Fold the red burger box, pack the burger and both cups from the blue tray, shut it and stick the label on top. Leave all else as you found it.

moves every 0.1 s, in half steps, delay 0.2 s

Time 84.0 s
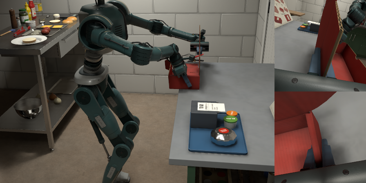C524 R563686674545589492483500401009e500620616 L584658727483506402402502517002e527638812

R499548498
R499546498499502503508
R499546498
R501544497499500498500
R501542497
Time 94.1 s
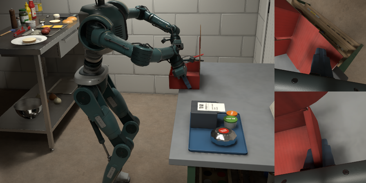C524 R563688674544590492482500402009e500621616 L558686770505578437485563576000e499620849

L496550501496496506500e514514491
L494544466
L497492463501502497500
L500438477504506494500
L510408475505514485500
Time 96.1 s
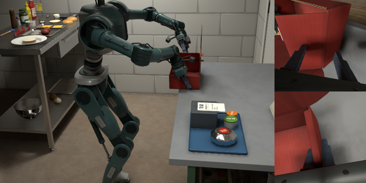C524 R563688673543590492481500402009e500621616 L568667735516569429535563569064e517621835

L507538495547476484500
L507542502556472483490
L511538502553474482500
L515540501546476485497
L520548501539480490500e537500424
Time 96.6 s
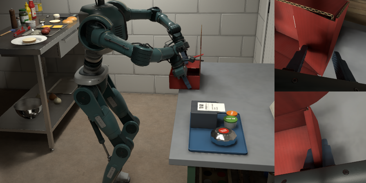C524 R563688674543590491481500402009e500621617 L568676731533585459529532590053e527619824

L520550503532482494484e528504434
L520532507518490497500e514506463
L518514513506496500478e502506493
L513500517
L510498520503498501490
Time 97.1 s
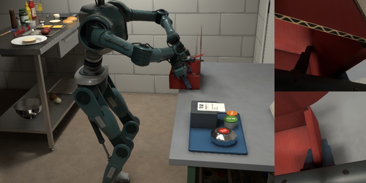C524 R563688674543590491481500402009e500621617 L572686731545589492515501599035e535620808

L506500517504498500490
L506498515504498499490
L504500511504498499493
L505500507504498500494
L504500505503498501495
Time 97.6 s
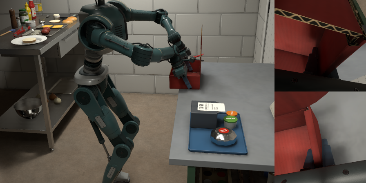C524 R563688674544590492481500402009e500621617 L574686734545589492516502599011e534620810

L506500504503496501495
hold
hold
L501510504500494500508
L501522502
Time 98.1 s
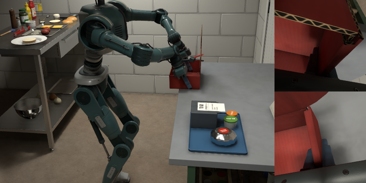C524 R563688674543590492481500402009e500621617 L574686734545589492517500598009e534620810

L499530503503494501508
L499540503503496501508
L499546503
L499546503503498501508
L499546503
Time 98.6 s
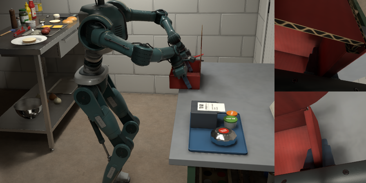C524 R563688674543590492481500402009e501621617 L574688734545589492516501599010e534621810

hold
hold
L501540502
L501526502
L501512502
L501508502
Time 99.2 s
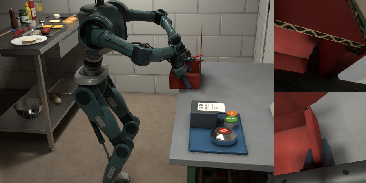C524 R563688674543590492481500402009e501621617 L573688734544590492516501599010e534621810

hold
hold
R501502497499496498507 L501502502501498497507
R499496498 L501496502
R499494498 L501494502
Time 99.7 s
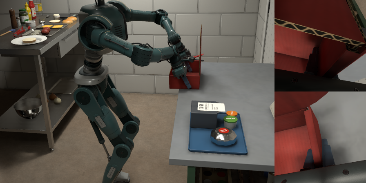C524 R563688674544589491481500402009e500621617 L573688734544589492516501599010e534621810

R498496501500498500500 L501494502502498499500
hold
L503500501
hold
hold
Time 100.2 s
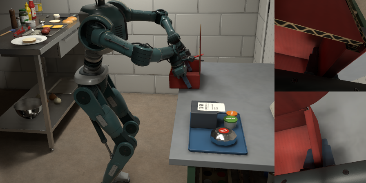C524 R563687674545589492482500402009e500621616 L573687734545589493516500599010e534620810

hold
B503497500
B507491500
R499500498 B511483499
B515476499
B518472499
B521468499
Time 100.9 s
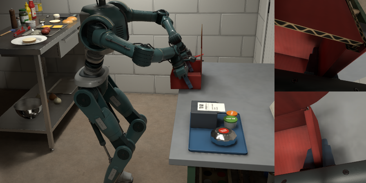C524 R565687670545589492481500402009e502621612 L575687730545589492516501599010e536620806

B522466499
B523465499
B522466499
B521469499
B518473499
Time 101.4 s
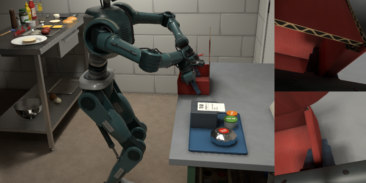C524 R573687651545589492481500402009e509621594 L583687711545589492516500599010e544620787

B515478499
B511483499
B506490500
hold
hold
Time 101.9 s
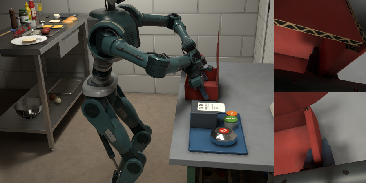C524 R579687636545589491481500402009e516621579 L590687696545589492517500599010e551620772

hold
hold
hold
hold
R500504500500500500490 L500504500500500500490
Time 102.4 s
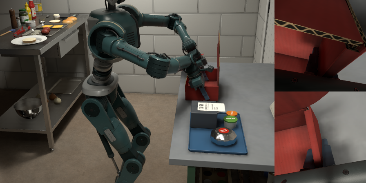C524 R579687635545589491481500402009e516621578 L590687695545589492517500599010e551620771

R500508500 L500508500500500500516
R500508500498500501500 L500504500
R500510500496500500500 L500492500
R500508500495500498500 L496458500500502500500
L497420503496504500500
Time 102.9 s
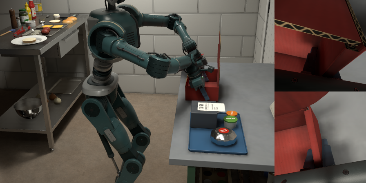C524 R579688635543590491481500402009e516621578 L590687695544589492517501599021e551620771

L499404515480496504500
L504410526463486510500
L511428534450476521500
L517444538445468534500
L522464539445464547500
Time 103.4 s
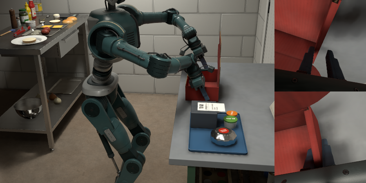C524 R579688635543590490481499402009e517621579 L590669698542589481513515598026e548613781

L523476536448464554500
L523484536449466556500
L524484534450466558500
L524484529452466559500
L524482523454468563500
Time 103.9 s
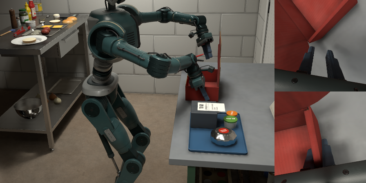C524 R579688635543590490481499402009e517621579 L595659708517584448468555577026e538616795

L525482514457470566500
L526482507458472568500
L524484501460472567500
L527484503460472569500
L527482503460474569500
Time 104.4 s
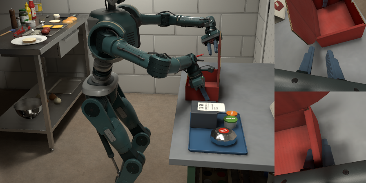C524 R579688635543590490481499402009e517621579 L602654714494558419419545538026e538622792

L530484499463474564500
L547494488477474539500
L561504474491476514500
L553508460499480503500e518500469
L532508451502484499500e511498483
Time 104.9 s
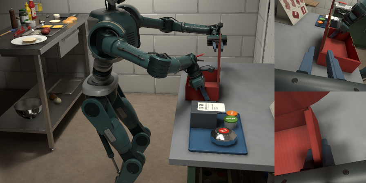C524 R579688635543590490481499402009e517621579 L611651714493525403400501508026e542629785

L504504443
L480504443499496498510
L463504471
L454502503500500500520
L449500513500508500500
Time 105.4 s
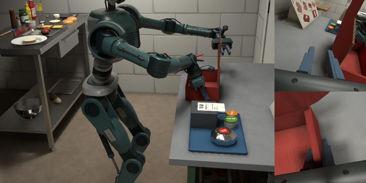C524 R579688635543590490481499402009e517621579 L616652701503524403400500496029e544630780

L451500506500514500518
L458500491500522500500
L464498473500526500512
L471494460501528502500
L476490454501524502496
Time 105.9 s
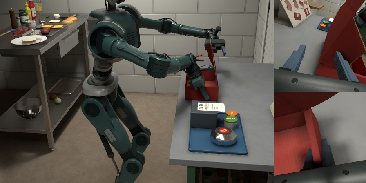C524 R579687636545589492484500401009e516621578 L604653701496524403400500504062e540631787

L479488450500516500500
L481488452500506500485
L488486451
L495488455498500501484
L501490459
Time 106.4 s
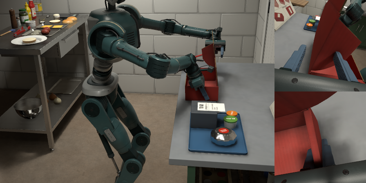C524 R579688636544589493482501402009e516621578 L599651690481525405402500520055e544631780

L503492464500500500481e514492480
L507492474
L509492479500500500490
L509494486498500501490
L508494488498500501490
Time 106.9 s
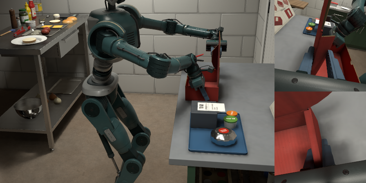C524 R579688635543590491480499402009e516621578 L598648681480525405402500520025e547630776

L508492493500500500492
L509492495500500500494
hold
L506500498
L504506499502498499500
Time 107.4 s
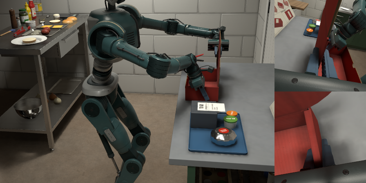C524 R579688635543590491480500402009e516621578 L600647679480525405402500521008e549629772

L502514499
L502516499
hold
L501508497504498499500
hold
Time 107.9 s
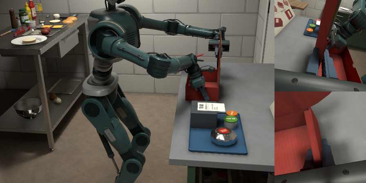C524 R579688635542590491480499402009e517621579 L601648679479524405402500521008e549630772

R501504502495498493517
hold
R501496502
R501466502
R503428501
R504398505
R501402497499500498512
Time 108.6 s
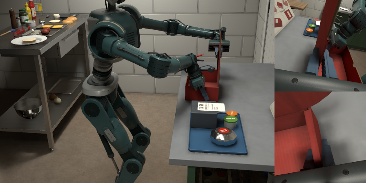C524 R579687634542590489480498402011e517620578 L601648679479524405402500522008e549630771

R499416477501506502500
R496434452501512504513
R492462417505520507500
R488484393507526508517
R488498380508530510500
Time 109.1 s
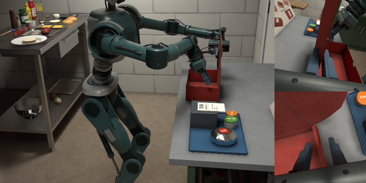C524 R579663630542590488476498403041e514609574 L601648679480525405402500521008e549630772

R490498380506530510517
R489498378506530510500
R487498378506530510517
R487500378506530510500
R487498378506530510517
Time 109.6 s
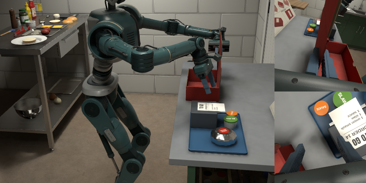C524 R576661600531594485452501412071e499608563 L601648679480525405402500521008e549630772

R487498378508530510500e470492484
R488498380507530508517
R487498378505530509500
R488498387505528509500
R492498430505518507500
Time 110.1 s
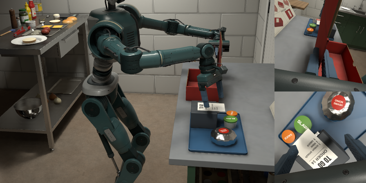C524 R573660568518597485430502429106e490607559 L601648679480525405402500521008e549629772

R499500475
R502500499
R501500502497500499500
R501500502
hold
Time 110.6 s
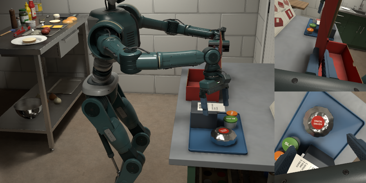C524 R571660552511598486421500439110e490607559 L601648679480525405402500521008e549629772

hold
hold
hold
R501498502
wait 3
R514534482
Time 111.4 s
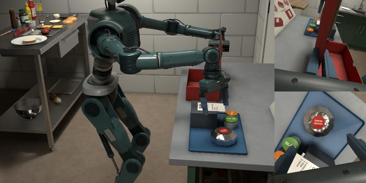C524 R571660552512598485421500439110e489607559 L601648679480525405402500521008e549629772

R527566464
R528582461501502502500
R523576470
R516572481
R510566487
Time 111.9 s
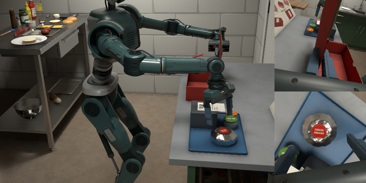C524 R575670547511598485421500439110e494611561 L601648679480525405402500521008e549629772

R508552493
R504536494
R503520497
hold
hold
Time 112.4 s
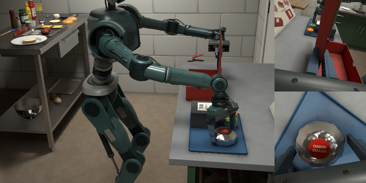C524 R578685543511598485420500439110e499617564 L601648679480525405402500521008e549629772

R500498500500500500496
hold
hold
R501500502500500500496
hold
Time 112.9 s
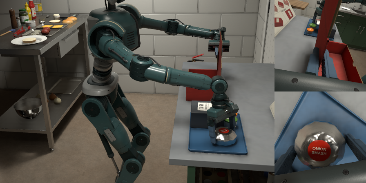C524 R578686543511598485420500439106e499617564 L601648679480525405402500521008e549629772

R500500500500500500496
hold
R500502500500500500496
hold
R500502500500500500496
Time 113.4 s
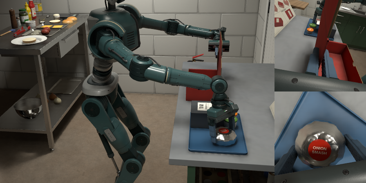C524 R578686543511598485421500439098e499617564 L601648679480525405402500521008e549629772

hold
R500502500500500500496
R500498500
R502484499500500500506
R502466499
R503442501
R500432500500500500506
R502452499
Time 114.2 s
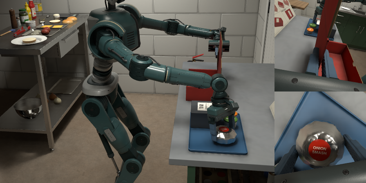C524 R578683543511598485420500439094e498616563 L601648679480525405402500521008e549629772

R500482500
R500498500500500500506
hold
hold
R503500501500500500506
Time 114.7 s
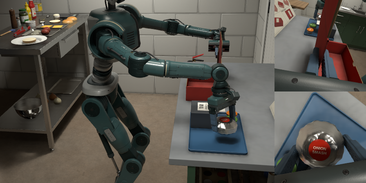C524 R578674543511598485420500439093e497613563 L601648679480525405402500521008e549629772

R501478504
R500440506
R496424523
R493444554500498500506
R489472583e487484494 Le501500502
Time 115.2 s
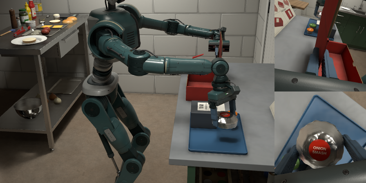C524 R578666544512598485420500440092e497611562 L601648679480525405402500521008e549629772

R487488604e494488496
R486496613e497494499
R485498615
R485498615501498502506
R485498615
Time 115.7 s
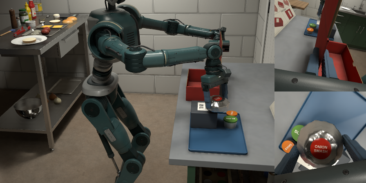C524 R574660568512598485421500439091e494607561 L601648679480525405402500521008e549629772

R487498616
R487498615
R487498615
R489498616
R497500615500498500506e554496539
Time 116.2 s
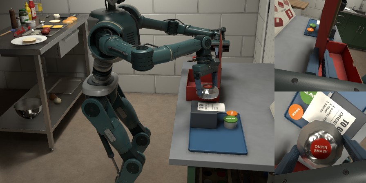C524 R570660599512598485421500438091e501607564 L601648679480525405402500521008e549629772

R506500614e563490553
R513500611
R520500612
R523504609502498499500
R524508606
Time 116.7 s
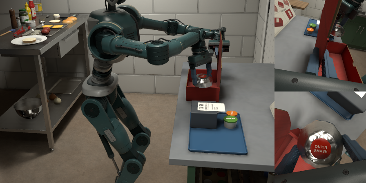C524 R571660629512598485422500438090e516606576 L601648679480525405402500521008e549630772

R520518591
R516534569
R510554543
R505570519
R500578506
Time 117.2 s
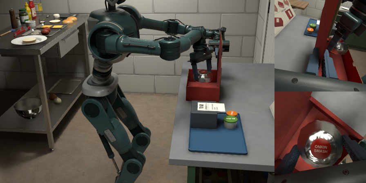C524 R576665652512598485422500437090e529608595 L601648679480525405402500521008e549630772

R500576500
R500562500
R500544500
R500526500
R500512500
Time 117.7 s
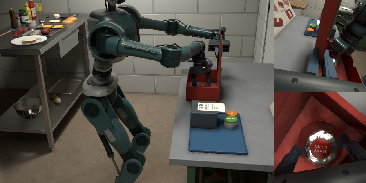C524 R576684654512598486422500437090e530618598 L601648679480525405402500521008e549630772

hold
hold
R501500497500500500506
R502500499500500500516
R502498499
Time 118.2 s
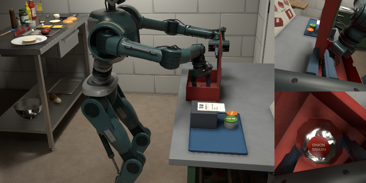C524 R576686654512598486422500437089e530619599 L601648679480525405402500521008e549630772

R500478500
R500440500
R501410497
R500398496500498500500
R499412475498492501496
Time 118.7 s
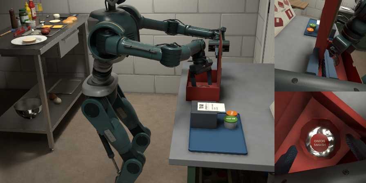C524 R576678653512598486422501437105e530617598 L601648679480525405402500521008e549630772

R497438443497484497500
R495466410496476495496
R496482390495472493500
R495490382495470491496
R496492379495468491500
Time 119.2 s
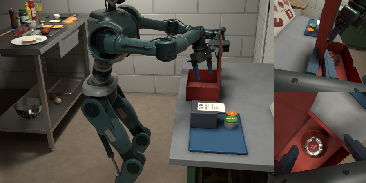C524 R576661639517597485432501427097e525607588 L601648679480525405402500521008e549630772

R502494379493468492496
R516496380493468492500
R527500382493466492496
R539504380495466491500
R534506405495474493496e467500481
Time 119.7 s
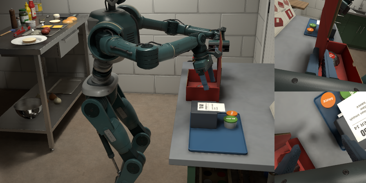C524 R577659608529595487456501410086e505606567 L601648679480525405402500521008e549630772

R519502454497488497500
R505498492497496499496
hold
R500502500500500500496
hold
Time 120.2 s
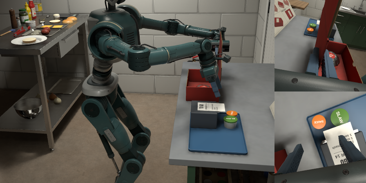C524 R582659592534593490471500404077e497607562 L601648679480525405402500521008e549630772

R500502500500500500496
hold
R501500502500500500496
R510502492501516502500
R524502474504544505500
